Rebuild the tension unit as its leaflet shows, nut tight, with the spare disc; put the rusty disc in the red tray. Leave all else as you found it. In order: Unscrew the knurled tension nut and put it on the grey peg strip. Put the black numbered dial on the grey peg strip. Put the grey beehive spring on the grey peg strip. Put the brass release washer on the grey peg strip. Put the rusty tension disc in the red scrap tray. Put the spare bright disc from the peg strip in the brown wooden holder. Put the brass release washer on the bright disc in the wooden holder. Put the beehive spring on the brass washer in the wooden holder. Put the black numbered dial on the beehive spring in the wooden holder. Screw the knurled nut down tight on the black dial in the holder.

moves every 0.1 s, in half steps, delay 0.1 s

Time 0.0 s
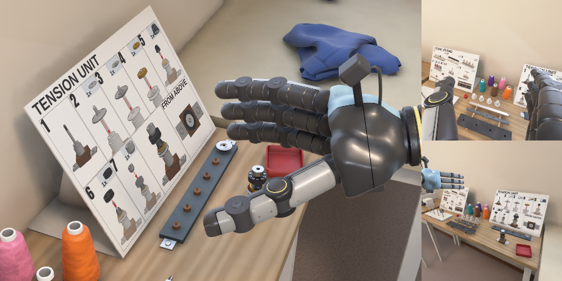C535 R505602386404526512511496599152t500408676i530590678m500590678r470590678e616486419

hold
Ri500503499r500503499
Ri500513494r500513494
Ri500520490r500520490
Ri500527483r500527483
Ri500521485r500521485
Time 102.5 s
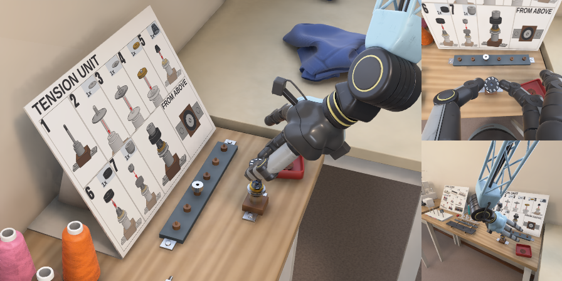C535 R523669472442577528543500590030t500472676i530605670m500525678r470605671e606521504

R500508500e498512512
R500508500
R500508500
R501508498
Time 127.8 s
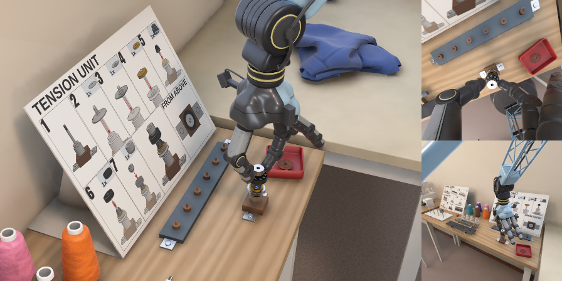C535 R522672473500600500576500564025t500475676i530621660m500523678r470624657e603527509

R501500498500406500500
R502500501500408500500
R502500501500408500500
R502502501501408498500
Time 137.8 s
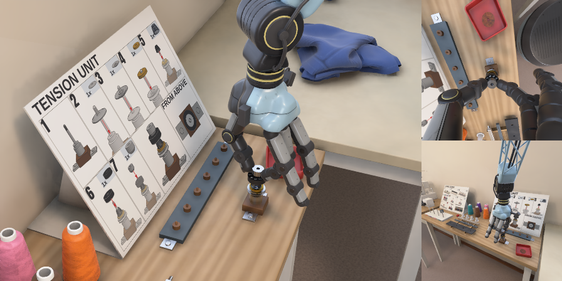C535 R522672473500600500574500433017t500479675i530595676m500519677r470606671e596514489

R502500501500606500500
R502500501500608500500
R502500501500608500500
R502500501500610500500
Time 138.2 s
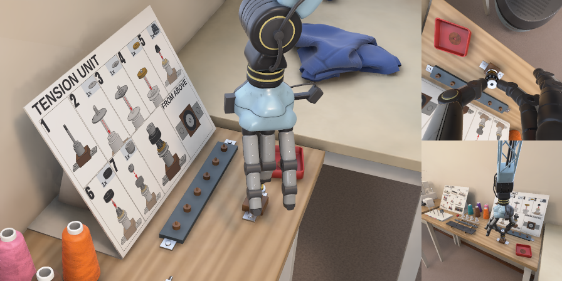C535 R522672473500600500508500400017t500479675i530595676m500519677r470606671e592510478

R502500501500612500500
R503500499500594500500t500503499m500494499r500501499
R503498499500514500500t500501500m500498500r500501500
R500500500500434500500t500499500m500501500r500501500
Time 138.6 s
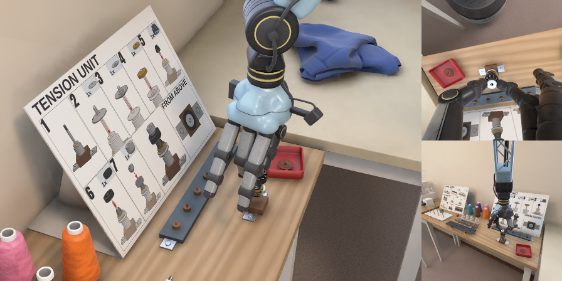C535 R522672473500600500442500418017t500479675i530595676m500519677r470606671e589507468

R499500502500392500500
R498500499500386500500t500499500
R500500500500388500500t500499500m500501500
R500500500500390500500t500498500
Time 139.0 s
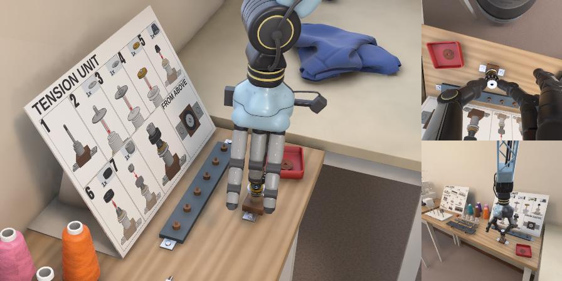C535 R522672473500600500481500402020t500478676i530595676m500521678r470606671e592509476

R498500499502392501500m500501500
R499500497502394501500i500502499r500502499
R500500500500396500500t500498500i500515492m500501500r500508494
R502500501500396500500i500519489r500511492
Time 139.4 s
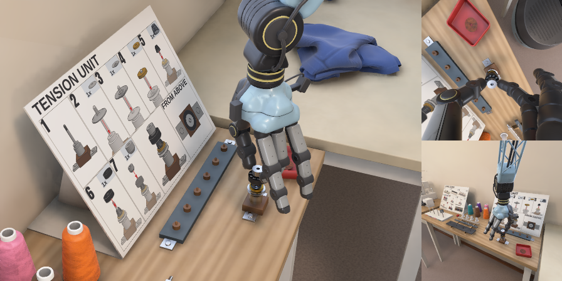C535 R522672473500600500564500423022t500476676i530595676m500522678r470606672e595513487

R500500500500398500500i500519488
R499500497500400500500i500516489m500501500r500511491
R500500500500400500500i500511491r500509492
R502500501500400500500r500507494
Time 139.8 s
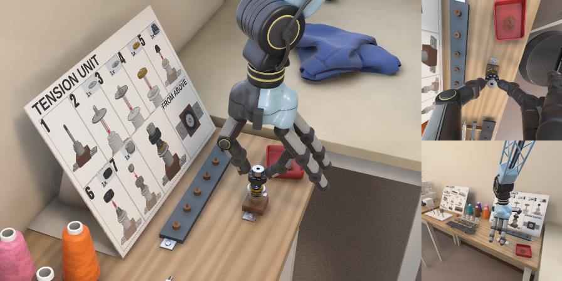C535 R522672473500600500597500477024t500475676i530615665m500522678r470616664e599519498

R500500500500400500500i500503497
R500500500500402500500i500502498
R500502500500404500500
R502500501500406500500
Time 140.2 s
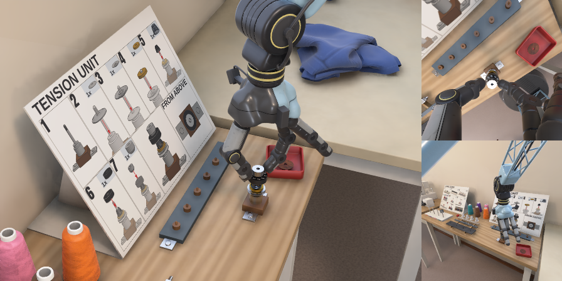C535 R522672473500600500584500554025t500475676i530624657m500523678r470624657e603526508

R500500500502406501500
R502500501502406501500
R503502499501406498500
R500500500501408498500
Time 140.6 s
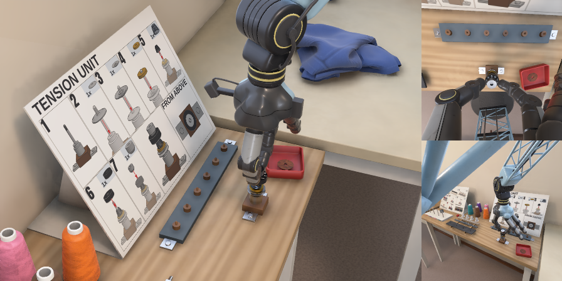C535 R522672473500600500532500595025t500475676i530624657m500523678r470624657e605534516

R500500500500408500500
R500500500500410500500
R501500503500410500500t500502500m500498500
R500500500501410498500t500505500m500496500
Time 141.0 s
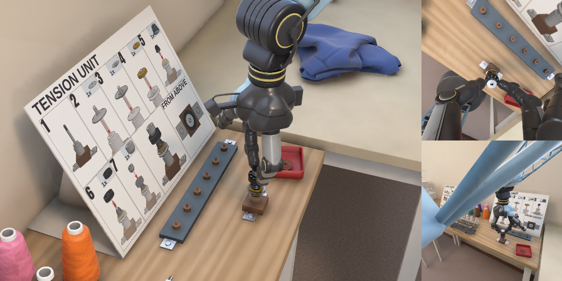C535 R522672473500600500467500594025t500475676i530624657m500523678r470624657e608541522

R502500501501410498500m500496500
R500500500500430500500t500501500m500499500
R500500500500464500500t500502499i500498502m500496499r500498501
R500500500t500505498i500495504m500491497r500494505
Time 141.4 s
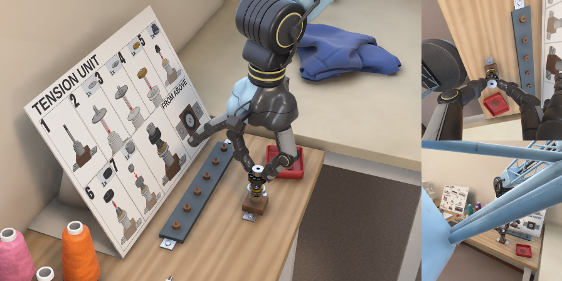C535 R522672473500600500422500563019t500478676i530624657m500520678r470624657e609548527

Ri500493506r500493506
Rt500505498i500492506r500492506
Ri500492506r500492506
Ri500492506r500492506
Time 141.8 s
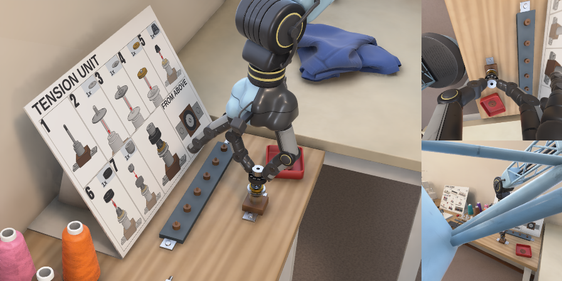C535 R522672473500600500417500555017t500479675i530618662m500519678r470617663e609548527

R500498500500502500500t500506498i500492505m500492497r500492505
R500498500500526500500t500510497i500492505m500485494r500492505
R501500498500560500500t500515494i500492505m500477490r500493504
R499500497500582500500t500515494i500493504r500492505
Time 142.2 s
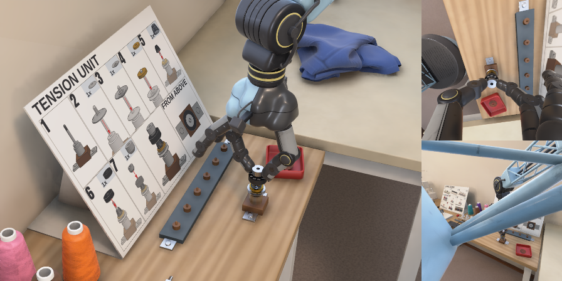C535 R522672473500600500421500561016t500479675i530608669m500519677r470607670e609548527

R499498497499590502500t500515494i500492504m500477490r500493504
R498498499499592502500i500492504r500494503
R500498500499592502500r500497501
R498500499500592500500i500496502r500497501
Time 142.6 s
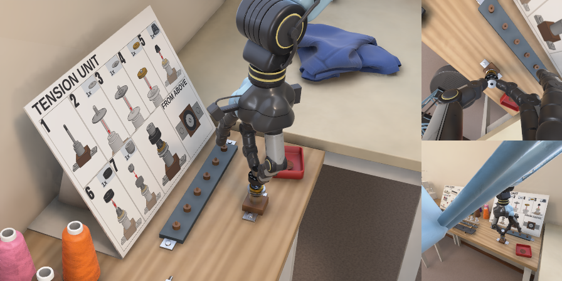C535 R522672473500600500470500595015t500480675i530599674m500518677r470599675e607540521

R498498499500592500500
R498498499497592501500
R498500499497592501500r500498501
R498498499499592502500
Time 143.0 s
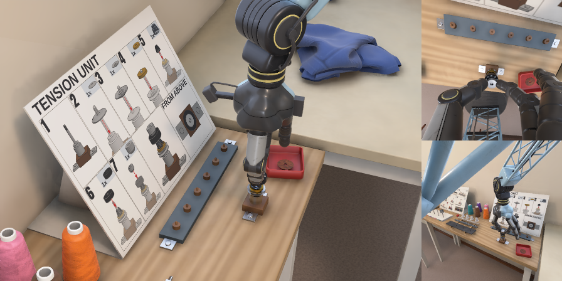C535 R522672473500600501527499596015t500480675i530595676m500518677r470596676e605533515

R498500499500594500500
R497498501500594500500
R497498501500596500500
R497500501499596502500
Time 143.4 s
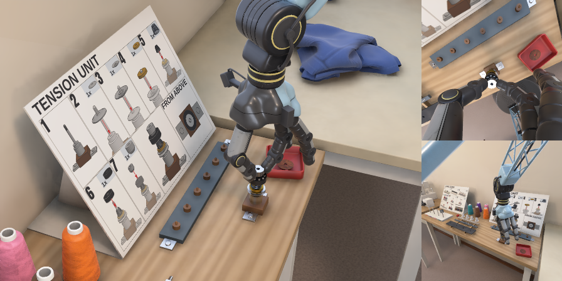C535 R522672472500600500585500552015t500480675i530595676m500519677r470595676e602526507

R499500502499598502500
R499500502499598502500
R499500502500600500500
R499498502500602500500
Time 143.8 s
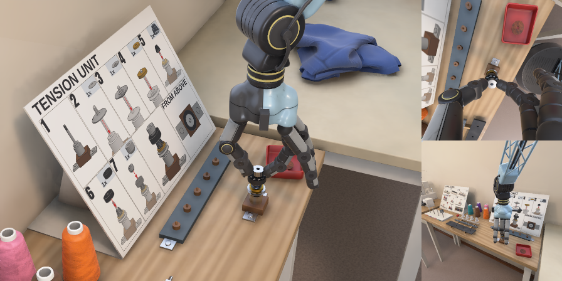C535 R522672473500600500599500486015t500480675i530595676m500519678r470594677e599519497

R499500502499604502500
R501500503499606502500
R502500501500606500500
R502500501500608500500
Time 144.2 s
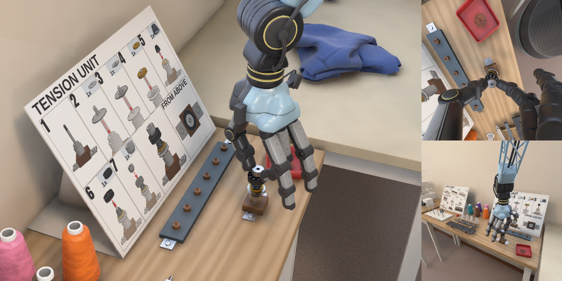C535 R522672473500600500564500423015t500480675i530595676m500519678r470594677e595514488

R502500501500608500500
R502500501500610500500
R502500501500610500500
R504500499502610501500
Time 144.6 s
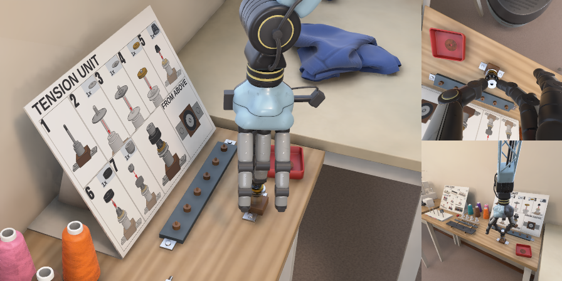C535 R522672473500600499502499400016t500480675i530595676m500519678r470594677e592510477

R504500499503606499500
R503500499501574498500
R500498500500534500500
hold
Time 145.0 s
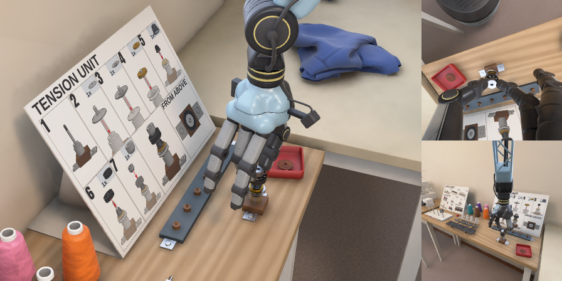C535 R522672473500600500430500429016t500480675i530595676m500519678r470594677e588507468

Rt500514495m500475489
R500500500500500500500
hold
hold
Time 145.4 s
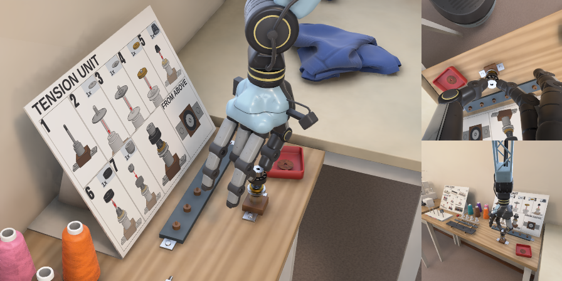C535 R522672473499600499428499431015t500480675i530595676m500519678r470594677e589507468

hold
hold
R500498500t500509497m500484494
Rt500502499m500496499e504500508
Rt500499500m500501500
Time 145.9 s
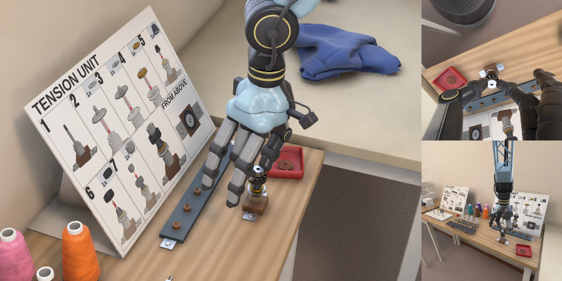C535 R522672473499600499428499431016t500480675i530595676m500519678r470594677e589507468

R500498500
Rt500499500m500501500
Rt500499500
Rt500496500m500503500
Rt500491500i500512494m500507500r500513494
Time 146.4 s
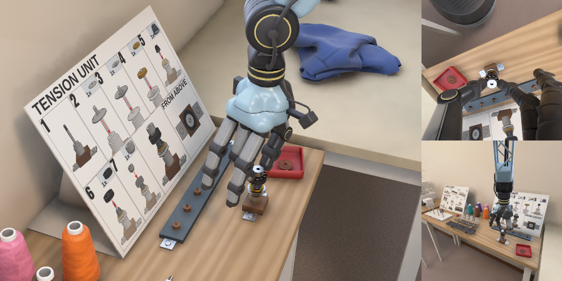C535 R522672473499600499428499431020t500478676i530595676m500521678r470594677e589507469

Rt500490500i500517491m500509500r500519489
Ri500517490r500521487
Ri500516489r500517488
R503498499t500499500i500513490m500501500r500511491
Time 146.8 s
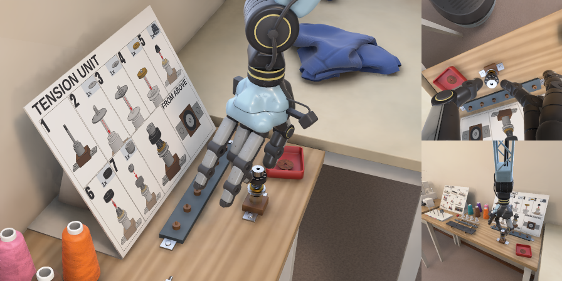C535 R522671473499600499428499431038t500468676i530612667m500530678r470615665e589507469

R510488495504496506500t500496500i500510492m500504500r500506494e520486497
R520476492509490512500t500493500m500507500r500505496e541472491
R536458487511486517500t500490500m500510500r500505496e564454480
R546444484512484521500t500489500m500511500e582440461
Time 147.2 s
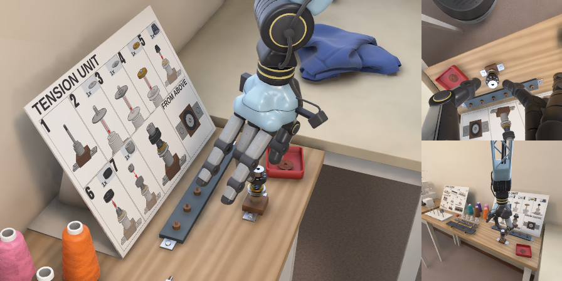C535 R524669472496600502430499429045t500465676i530623658m500533678r470620661e593505468

R553434481512484521500t500488500i500501499m500511500r500503497e593436446
R557430477510486519500t500488500m500511500e597438434
R556434479510486519500t500488500m500512500e597444428
R555442481511484523500t500490500
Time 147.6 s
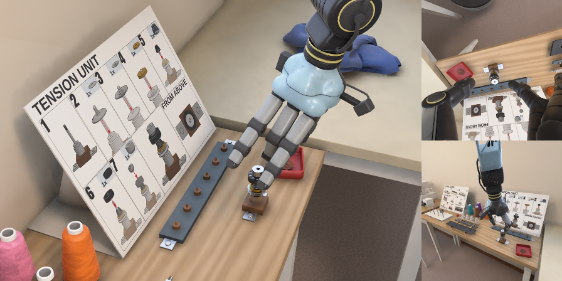C535 R535655468479597510439495421074t500450676i530624657m500548678r470624657e611492457

R548458485510484520500
R534472488507488517500
R519488494504492512500
R508496496
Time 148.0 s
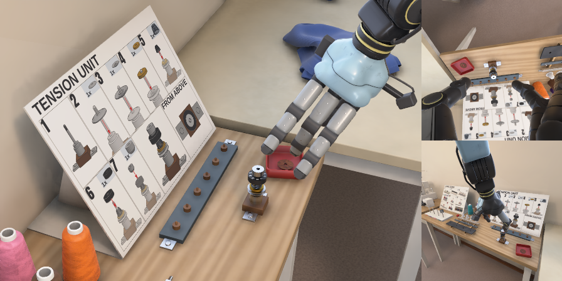C535 R543646465465593513448492415089t500443676i530625657m500555678r470624657e627484443

Rm500501500
hold
hold
hold
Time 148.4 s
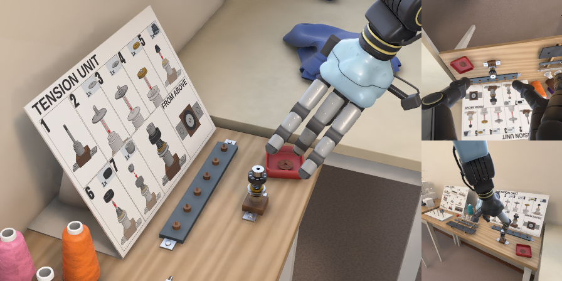C535 R543646465463592513449492414089t500443676i530625657m500555678r470624657e628484440

hold
hold
hold
hold
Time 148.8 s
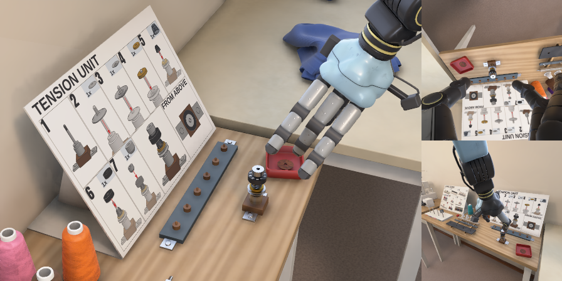C535 R543646465463592513449492414089t500443676i530625657m500555678r470624657e628484440

hold
hold
hold
hold
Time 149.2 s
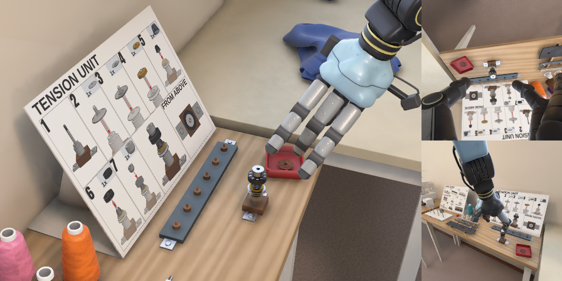C535 R543646465463592513449492414089t500443676i530625657m500555678r470624657e628484440

done
